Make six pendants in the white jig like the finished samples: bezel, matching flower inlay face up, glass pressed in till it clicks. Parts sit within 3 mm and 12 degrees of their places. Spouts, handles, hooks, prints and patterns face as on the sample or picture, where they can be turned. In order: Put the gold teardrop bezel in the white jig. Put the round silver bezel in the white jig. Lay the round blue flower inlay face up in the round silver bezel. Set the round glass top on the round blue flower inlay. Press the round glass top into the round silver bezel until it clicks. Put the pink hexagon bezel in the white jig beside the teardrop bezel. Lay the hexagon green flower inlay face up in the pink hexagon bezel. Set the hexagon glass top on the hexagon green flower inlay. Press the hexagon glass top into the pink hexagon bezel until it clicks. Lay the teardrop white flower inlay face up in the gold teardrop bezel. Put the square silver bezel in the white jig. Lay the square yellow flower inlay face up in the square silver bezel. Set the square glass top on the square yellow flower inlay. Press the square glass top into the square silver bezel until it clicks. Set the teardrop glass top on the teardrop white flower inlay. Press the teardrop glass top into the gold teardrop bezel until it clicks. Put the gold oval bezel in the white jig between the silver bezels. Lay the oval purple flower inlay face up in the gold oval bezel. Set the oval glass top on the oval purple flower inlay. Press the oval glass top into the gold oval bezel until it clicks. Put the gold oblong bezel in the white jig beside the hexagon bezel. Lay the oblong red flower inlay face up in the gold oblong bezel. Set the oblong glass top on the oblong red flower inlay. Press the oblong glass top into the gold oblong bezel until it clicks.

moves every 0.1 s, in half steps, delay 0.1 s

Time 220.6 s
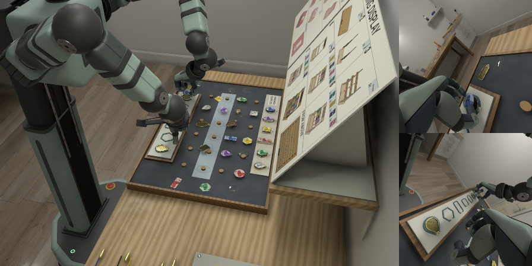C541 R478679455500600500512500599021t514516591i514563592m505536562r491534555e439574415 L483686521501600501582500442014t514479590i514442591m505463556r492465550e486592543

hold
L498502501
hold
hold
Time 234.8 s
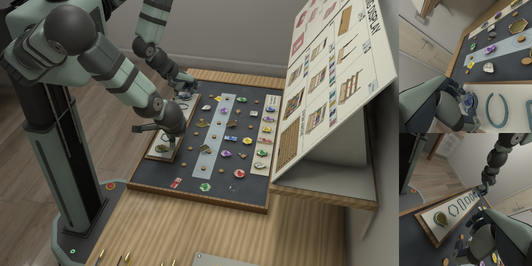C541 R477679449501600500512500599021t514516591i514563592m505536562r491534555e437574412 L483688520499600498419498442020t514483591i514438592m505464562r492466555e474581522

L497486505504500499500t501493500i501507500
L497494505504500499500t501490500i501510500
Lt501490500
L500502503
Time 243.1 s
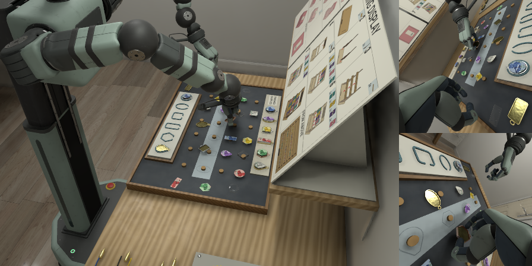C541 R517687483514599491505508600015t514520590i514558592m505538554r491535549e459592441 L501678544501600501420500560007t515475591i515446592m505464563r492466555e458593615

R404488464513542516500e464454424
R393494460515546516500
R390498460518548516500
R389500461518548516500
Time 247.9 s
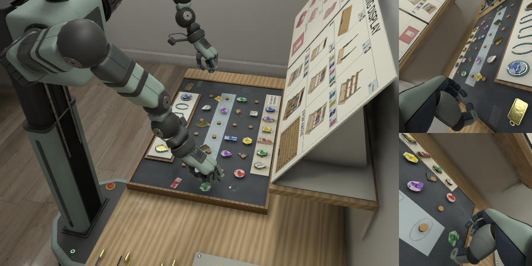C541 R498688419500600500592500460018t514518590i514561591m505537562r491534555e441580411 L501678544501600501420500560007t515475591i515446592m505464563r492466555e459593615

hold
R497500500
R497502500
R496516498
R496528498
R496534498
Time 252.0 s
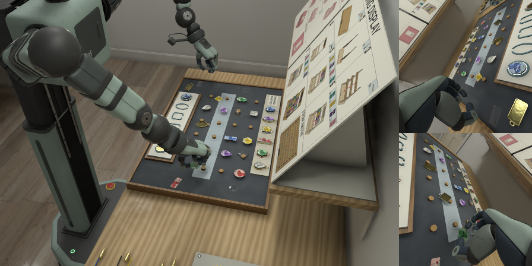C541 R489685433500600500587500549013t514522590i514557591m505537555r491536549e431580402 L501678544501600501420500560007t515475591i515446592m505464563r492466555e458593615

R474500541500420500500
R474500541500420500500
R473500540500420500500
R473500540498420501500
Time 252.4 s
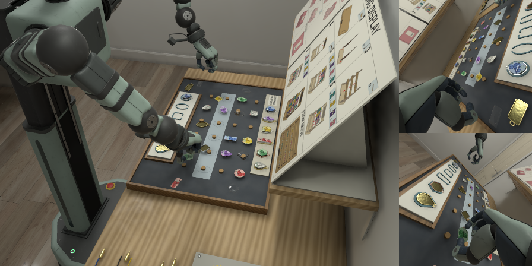C541 R484685441501600500546500589013t514522590i514557591m505537555r491536549e436580407 L501678544501600501420500560007t515475591i515446592m505464563r492466555e458593615

R473500540498420501500
R474500541500422500500
R473500540500422500500
R473500540500422500500
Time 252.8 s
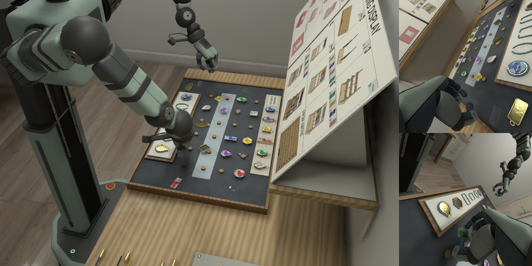C541 R479685450501600500491500600013t514522590i514557591m505537555r491536549e445580418 L501678544501600501420500560007t515475591i515446592m505464563r492466555e458593615

R473498540500420500500
R473500540498422501500
R471500541498422501500
R473500540500422500500
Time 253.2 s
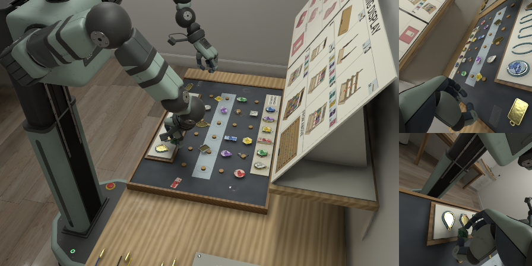C541 R474685458500600500438501579013t514522590i514557591m505537555r491536549e453579435 L501678544501600501420500560007t515475591i515446592m505464563r492466555e458593615

R473502537500424500500e520502595
R475506536500428500500e514504594
R480512526500446500500e509508575
R487514516500466500500
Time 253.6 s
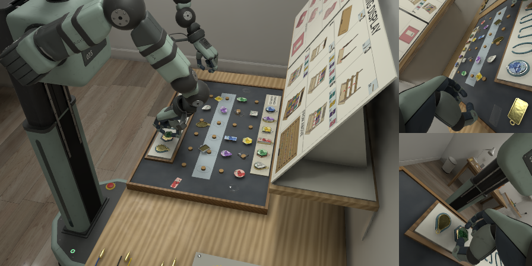C541 R470686466500600500407500537013t514522590i514557591m505537555r491536549e456579454 L501678544501600501420500560007t515475591i515446592m505464563r492466555e459593615

R494512505500484500500
R497506500
hold
R496500498
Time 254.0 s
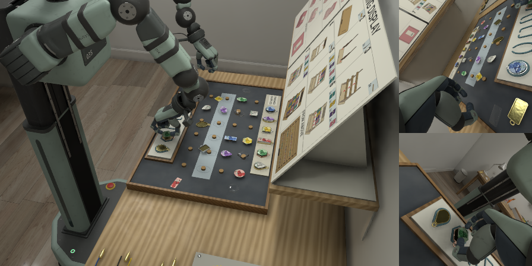C541 R469688467500600500404500526013t514522590i514557591m505537555r491536549e456580457 L501678544501600501420500560007t515475591i515446592m505464563r492466555e459593615

hold
hold
R499502498
R500506497
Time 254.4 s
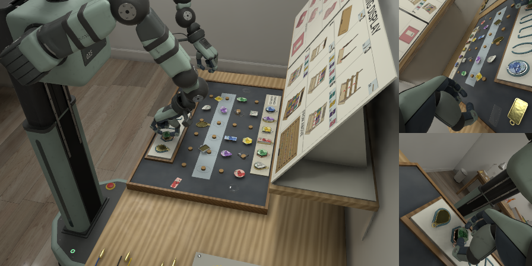C541 R469688468500600500404500527013t514522590i514557591m505537555r491536549e456581457 L501678544501600501420500560007t515475591i515446592m505464563r492466555e459593615

R500508497
hold
hold
hold
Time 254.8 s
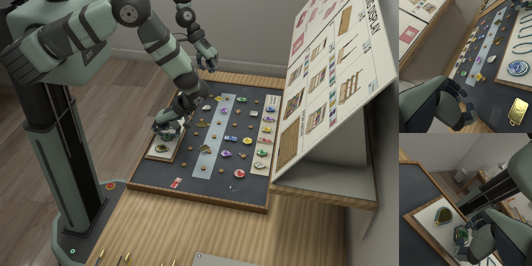C541 R469689467500600500404500527013t514522590i514557591m505537555r491536549e457582457 L501678544501600501420500560007t515475591i515446592m505464563r492466555e459593615

Rt500502499i500498499
Rt500499500i500499500
Ri500501500
Rt500499500
Rt500498500i500503500m500500501r500500501
Rt500497500i500503500m500500504r500499503
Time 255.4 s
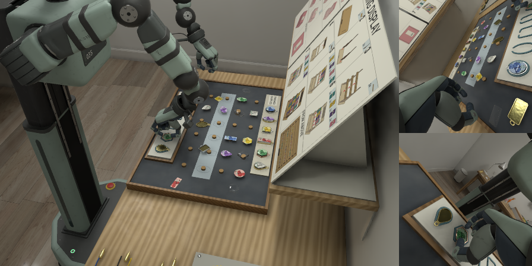C541 R469689467500600500404500527015t514520590i514558591m505537555r491536549e457582457 L501678544501600501420500560007t515475591i515446592m505464563r492466555e459593615

Rm500500505r500499504
Rm500500505r500499504
Rm500500504r500499503
Rr500499502
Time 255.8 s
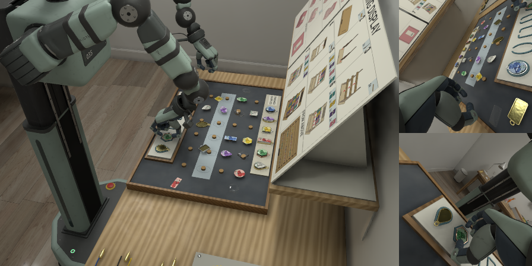C541 R469689467500600500404500527018t514518590i514561591m505537561r491534554e457582457 L501678544501600501420500560007t515475591i515446592m505464563r492466555e459593615

hold
Rr500500501
hold
R500492497500506500500
R507480489500514500500
R518474478499532498500t500498500i499502500
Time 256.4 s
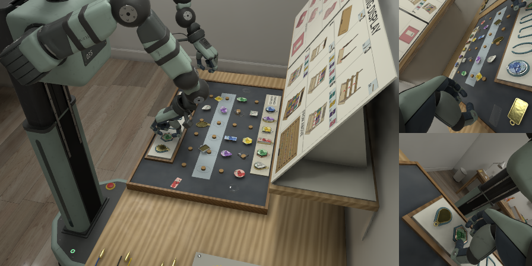C541 R470688467500600500405500531018t514518590i514561591m505537562r491534555e456581455 L501678544501600501420500560007t515475591i515446592m505464563r492466555e459593615

R532480464500554497500
R540488454502570499500
R544496449502576499500
R547498449499578498500
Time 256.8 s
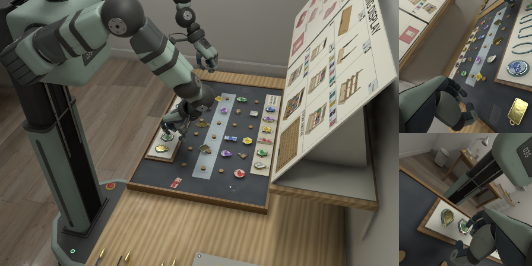C541 R478685458501600499428501569021t514516590i514563591m505537562r491534555e454581436 L501678544501600501420500560007t515475591i515446592m505464563r492466555e459593615

R547498449499580498500
R548498451500578500500
R547498449500578500500
R547498449499578498500e467518431
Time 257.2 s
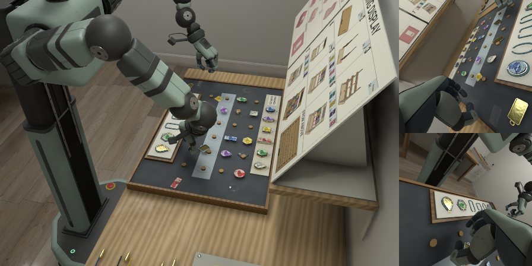C541 R488685448500600498477502597021t514516590i514563591m505537562r491534555e449585419 L501678544501600501420500560007t515475591i515446592m505464563r492466555e458593615

R547498449499578498500
R547498449499580498500
R546498452499578498500
R546498452499578498500
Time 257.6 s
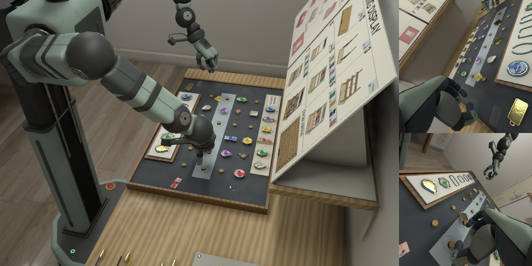C541 R498685437499600497533503594021t514516590i514563591m505537562r491534555e442587409 L501678544501600501420500560007t515475591i515446592m505464563r492466555e458593615

R547498449500578500500
R548498451500578500500
R548498451500578500500
R546500452499578498500
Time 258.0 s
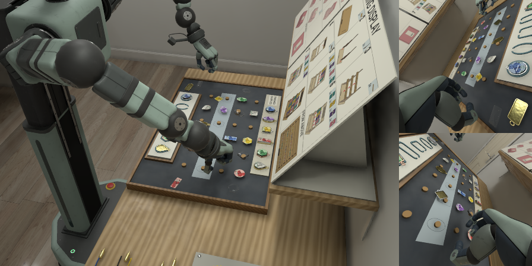C541 R508685427497600498578504562021t514516590i514563591m505537562r491534555e440588405 L501678544501600501420500560007t515475591i515446592m505464563r492466555e459593615

R545502454499576498500
R537506460500564500500
R524510473500544500500
R513512484500524500500
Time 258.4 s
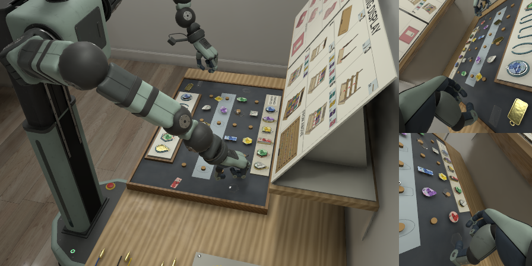C541 R516687419496600499598504522021t514516590i514563591m505537562r491534555e441590406 L501678544501600501420500560007t515475591i515446592m505464563r492466555e459593615

R505508493500510500500
R499504498
hold
hold
hold
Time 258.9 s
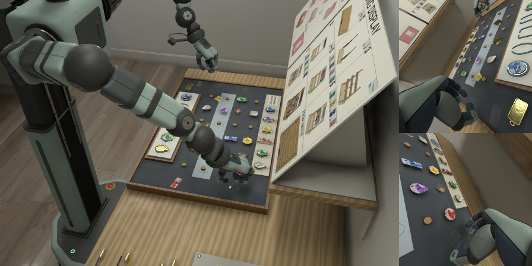C541 R517688418496600499598504517021t514516590i514563591m505537562r491534555e442591407 L501678544501600501420500560007t515475591i515446592m505464563r492466555e458593615

R496514501
R494530499499498498500
R493534498
R496528498
R497518500
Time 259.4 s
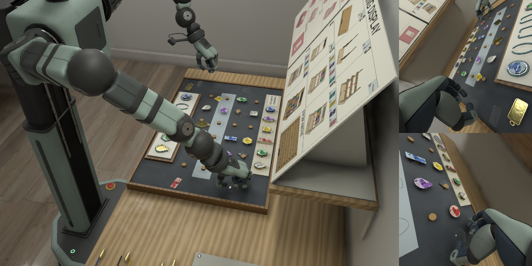C541 R516693417497600499598504518021t514516590i514563591m505537562r491534555e444595407 L501678544501600501420500560007t515475591i515446592m505464563r492466555e459593615

R497510500
R497504500
hold
Ri500501501
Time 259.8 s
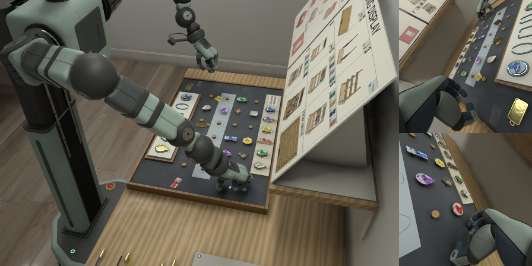C541 R516695417497600499598503518021t514516590i514562591m505537562r491534555e444596407 L501678544501600501420500560007t515475591i515446592m505464563r492466555e459593615

Rt500502500i500499501
Rt500505500i500496501
hold
Ri500496501
Rt501502500i501495500
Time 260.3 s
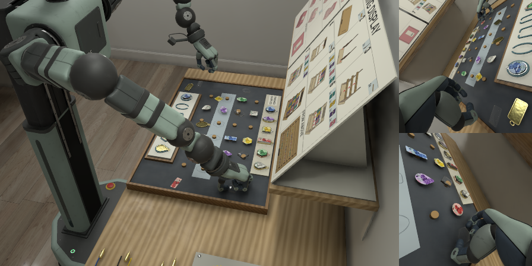C541 R517695418497600499598503518016t514520590i514560591m505537562r491534555e444596407 L501678544501600501420500560007t515475591i515446592m505464563r492466555e459593615

Rt501502500
Rt500502500i500497500
Rt500499500i500499500
Rt500501499i501496499m500500498r500500498
Rm500500497
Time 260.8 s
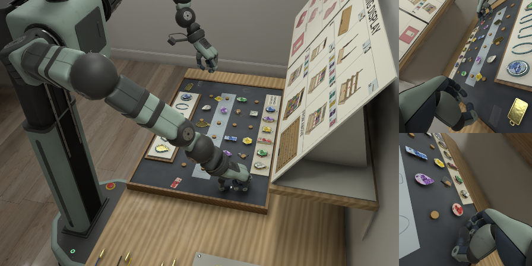C541 R517695418497600499598503518014t514521590i514558591m505537562r491534555e444596407 L501678544501600501420500560007t515475591i515446592m505464563r492466555e459593615

Rt500503499r500500497
Rt500504499i500496499m500500497
Rr500500498
Rm500500497r500500498
Ri501495499r500500498
hold
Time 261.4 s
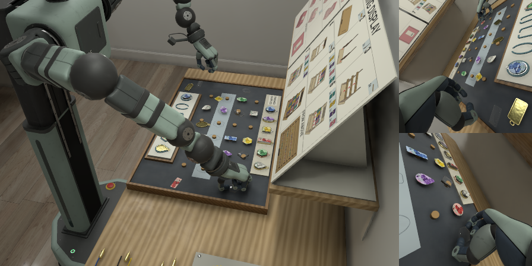C541 R517695418497600499598503518013t514521590i514557591m505537556r492534550e444596407 L501678544501600501420500560007t515475591i515446592m505464563r492466555e459593615

R496500498m500500498r500501498
hold
R496498498
hold
R497498500m500501499r500501499
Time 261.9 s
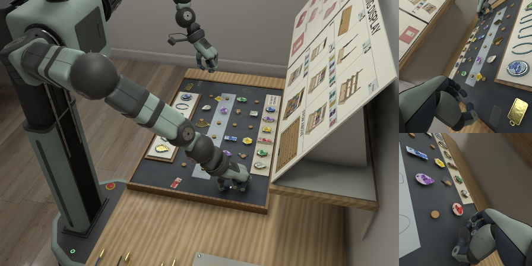C541 R516695417497600499598504518013t514521590i515557591m505537554r491535549e444595407 L501678544501600501420500560007t515475591i515446592m505464563r492466555e459593615

R497496500
hold
R497494500e497502497
R497482500e495494497
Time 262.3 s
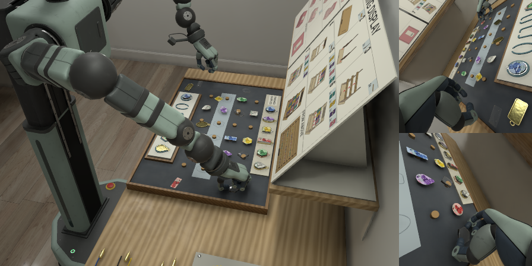C541 R516695417496600499598504518014t514521590i515557591m505538554r491536548e444595406 L501678544501600501420500560007t515475591i515446592m505464563r492466555e459593615

R497466503e492484496
R489458512500502500500
R473460524500506500500
R449470549500514500500
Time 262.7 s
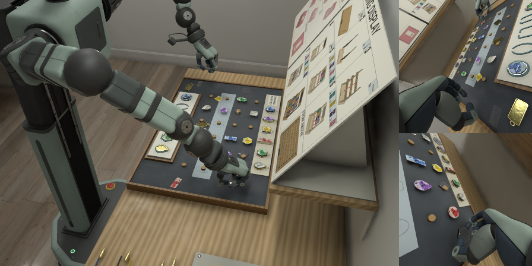C541 R515688419497600499598504517014t514521591i515557591m505538554r491536548e441589405 L501678544501600501420500560007t515475591i515446592m505464563r492466555e458593615

R430482569500520500500
R419492584500522500500
R417498588500522500500
R414500588501522502500
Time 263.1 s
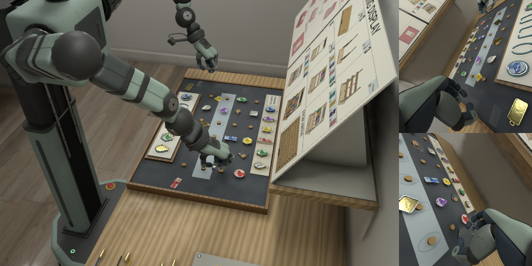C541 R501685434497600499600503503014t514521591i515557591m505538554r491536548e439582408 L501678544501600501420500560007t515475591i515446592m505464563r492466555e459593615

R414502588501522502500
R414502588500522500500
R414502588500522500500
R416504586501522502500
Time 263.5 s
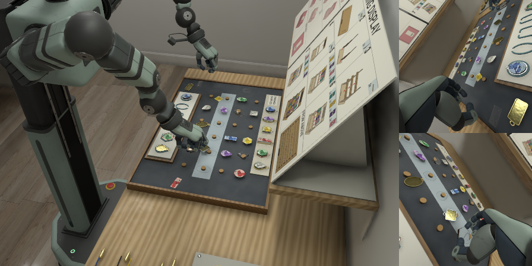C541 R484685452497600499599503488014t514521591i515557591m505538554r491536548e448577425 L501678544501600501420500560007t515475591i515446592m505464563r492466555e459593615

R420506580501522502500
R440510559500518500500
R461512537500512500500e521518586
R480510514
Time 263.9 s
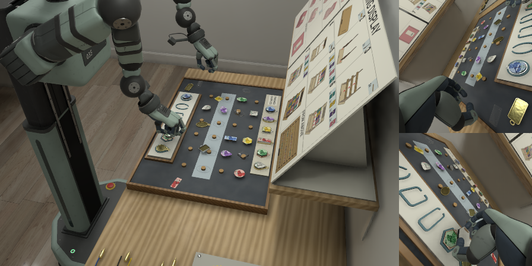C541 R470687467497600500597503476014t514521591i515557591m505538554r491536548e455578451 L501678544501600501420500560007t515475591i515446592m505464563r492466555e459593615

R491508502
R497504497
R499500498500502500500
hold
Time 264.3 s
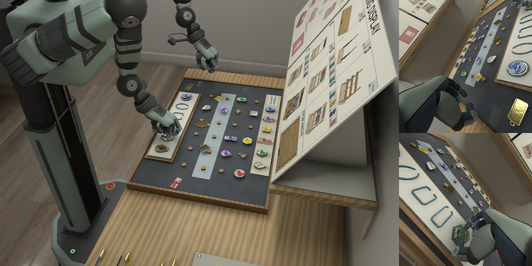C541 R469688468496600500597504474014t514521591i515557591m505538554r491536548e456579452 L501678543501600501420500560007t515475591i515446592m505464563r492466555e459593615

hold
R498502501500502500500
R501506502500504500500
R500508500500504500500t501504499i500496499
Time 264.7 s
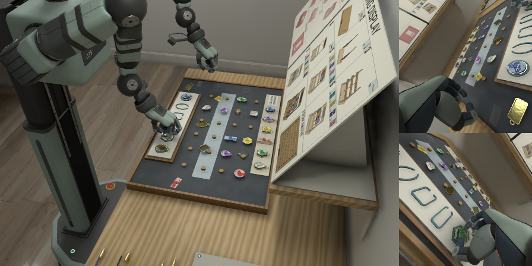C541 R469688468496600500596504472014t514521591i515557591m505538554r491536548e456580453 L501678544501600501420500560007t515475591i515446592m505464563r492466555e459593615

hold
R497502500
hold
hold
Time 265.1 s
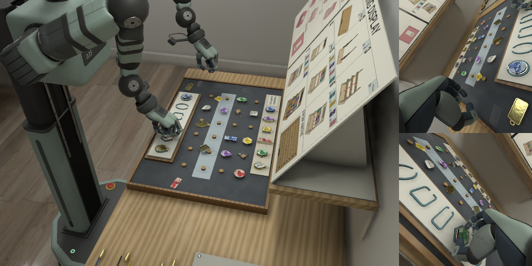C541 R469689468496600500596504471014t514521591i514557592m505538554r491536548e456581454 L501678544501600501420500560007t515475591i515446592m505464563r492466555e459593615

Rt501505498i501495498
hold
hold
hold
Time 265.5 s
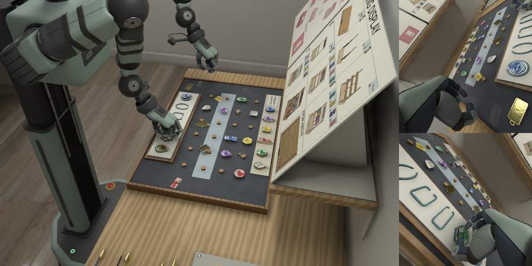C541 R469689468496600500596504471014t515521591i514557591m505538554r491536548e456581454 L501678544501600501420500560007t515475591i515446592m505464563r492466555e459593615

hold
Rt500503499i500497499
Rt499500500i500499500
R497500497t500499500i500501500
hold
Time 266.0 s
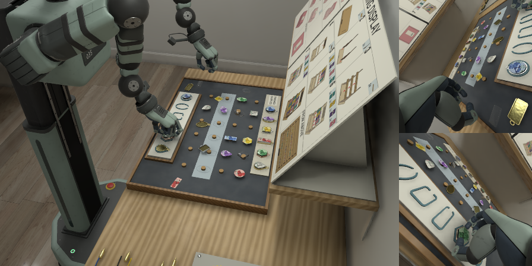C541 R469689468496600500596504471014t514521591i514557592m505538554r491536548e456581454 L501678544501600501420500560007t515475591i515446592m505464563r492466555e459593615

Rt500498500i500502500
Rt500497500i500503500m500499502r500499502
R497498500m500499505r500499504
Rt499499500m500500505r500499505
Rm500500505r500499505
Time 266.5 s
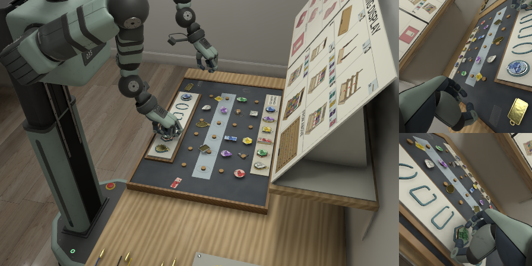C541 R469689468496600500596504471018t514518591i514560592m505537557r492535551e456581454 L501678544501600501420500560007t515475591i515446592m505464563r492466555e459593615

Rm500500504
hold
Rm500500502r500500501
hold
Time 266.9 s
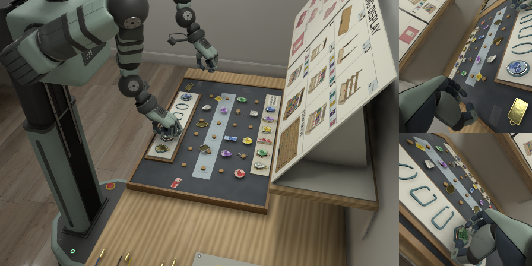C541 R469689468496600500596504471018t514518591i514560592m505537562r492534555e456581454 L501678544501600501420500560007t515475591i515446592m505464563r492466555e459593615

R497494500
R496488498
R496484495500500497500t501504500i500496500
R497488493499500493500t501507500i500493500
R495494494499500493500t501510500i501490500
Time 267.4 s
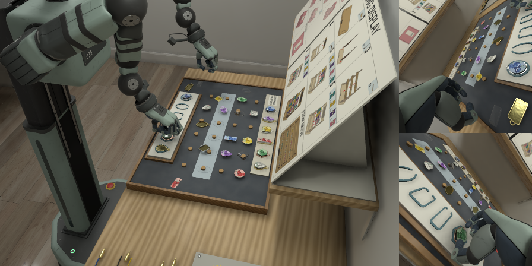C541 R469687468498600500596502471015t514520591i514558592m505537562r492534555e455579454 L501678544501600501420500560007t515475591i515446592m505464563r492466555e459593615

Rt500509500i500495500
R499502498i501495500
R499506498t500500498i501495498m500500499
R497510497t500494500i500499500m500500501
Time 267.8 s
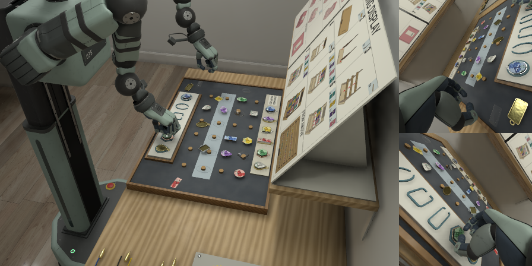C541 R469687467500600500596500471002t514529591i515551592m505537562r492534555e456579455 L501678544501600501420500560007t515475591i515446592m505464563r492466555e459593615

R496514498t500497500i500499500m500500501
R497514500t500502501m500500501
R497516500t500504500
R497522500t501502500i500499500
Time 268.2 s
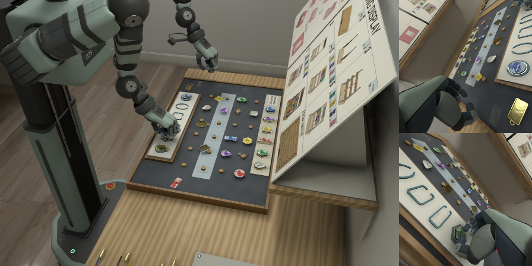C541 R469689467500600500596500471002t514527589i516548590m505537563r492534555e457581456 L501678544501600501420500560007t515475591i515446592m505464563r492466555e459593615

R497530500t502510496i502491496m500500498r500500499e515536496
R496532498t503516492i503485492m500500497r500500497e515540496
Rt504518491i503483491e512532498
R496526498500500503500t503514495i501488495m500500497
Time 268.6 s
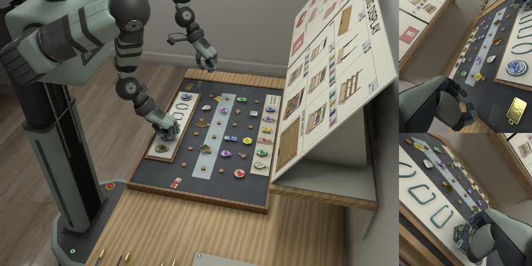C541 R469690468501600500596499471000t514533584i517543585m505537560r492534553e458584455 L500678544501600501420500560007t515475591i515446592m505464563r492466555e459593614

Rt503513496i502489496m500500497r500500498
Rt503512497i502489497r500500498
R495520497i501490498m500500497r500500498
R495508497t502510498i501491498r500500498
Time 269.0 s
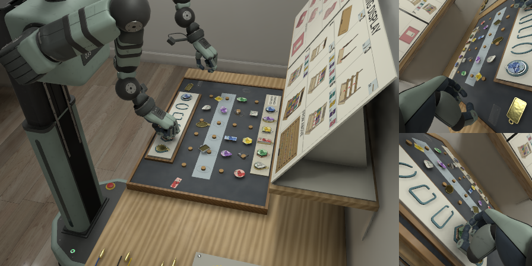C541 R470690468502600500596498472000t514533585i517543585m505537557r492534551e458584455 L500678544501600501420500560007t515475591i515446592m505464563r492466555e459593614

R495492497t502509499i501493499
R495470497t502502501i500500501m500500502r500500502
R495458497t501494503i499508503m500500505r500500505
R494462499t501491503i498511503m500499506 L493496501500500500500
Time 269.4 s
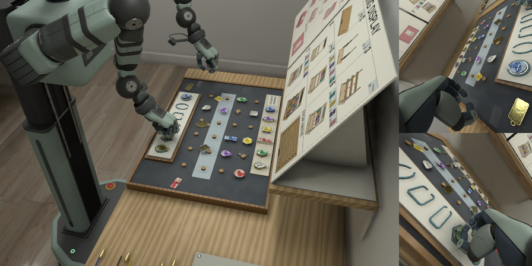C541 R470686467500600500596500471000t514534588i517543589m505537557r492534551e455578453 L501678544501600501420500560007t515475591i515446592m505464563r492466555e459593614

R496476501m500500505r500500504
hold
R499498498
L500500497
